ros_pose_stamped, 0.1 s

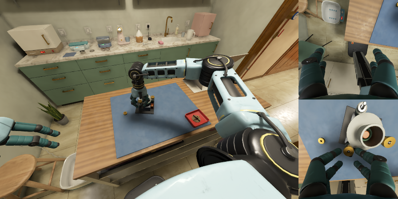R 506 -182 117, 0 0 -100, -25 -97 0, 29, tips 18 -23 131, 19 23 131, -19 22 131, -19 -22 131. L 352 213 296, 0 0 -100, 0 -100 0, 112, tips 19 66 131, 19 -66 131, -19 -66 131, -19 66 131. Base. Head -28 47. Camera 124 -38 579, 60 -33 -73, -47 -88 0
right_pose: {position: {x: 0.5062, y: -0.1817, z: 0.1173}, orientation: {x: 0.992, y: -0.125, z: 0.003, w: 0.001}}
right_gripper: {position: 0.0292}
right_thumb: {thumb_x: 0.0182, thumb_y: -0.0227, thumb_z: 0.1307}
right_index: {index_x: 0.0186, index_y: 0.0227, index_z: 0.1311}
right_middle: {middle_x: -0.0186, middle_y: 0.0217, middle_z: 0.1306}
right_ring: {ring_x: -0.0186, ring_y: -0.0223, ring_z: 0.1311}
left_pose: {position: {x: 0.3522, y: 0.2134, z: 0.2955}, orientation: {x: 1.000, y: 0.000, z: -0.001, w: 0.000}}
left_gripper: {position: 0.1117}
left_thumb: {thumb_x: 0.0186, thumb_y: 0.0661, thumb_z: 0.1310}
left_index: {index_x: 0.0186, index_y: -0.0661, index_z: 0.1311}
left_middle: {middle_x: -0.0186, middle_y: -0.0661, middle_z: 0.1311}
left_ring: {ring_x: -0.0186, ring_y: 0.0661, ring_z: 0.1310}
base: {forward: 0.0000, left: 0.0000, turn_left: 0.000}
head: {pan: -0.494, tilt: 0.812}

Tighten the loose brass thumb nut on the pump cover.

right_pose: {position: {x: 0.5053, y: -0.1842, z: 0.1165}, orientation: {x: 0.998, y: -0.060, z: 0.002, w: 0.001}}
right_gripper: {position: 0.0289}
right_thumb: {thumb_x: 0.0181, thumb_y: -0.0226, thumb_z: 0.1307}
right_index: {index_x: 0.0186, index_y: 0.0231, index_z: 0.1312}
right_middle: {middle_x: -0.0186, middle_y: 0.0213, middle_z: 0.1307}
right_ring: {ring_x: -0.0186, ring_y: -0.0219, ring_z: 0.1305}
left_pose: {position: {x: 0.3523, y: 0.2133, z: 0.2956}, orientation: {x: 1.000, y: 0.000, z: -0.001, w: 0.000}}
base: {forward: 0.0000, left: -0.0001, turn_left: 0.000}
head: {pan: -0.491, tilt: 0.812}
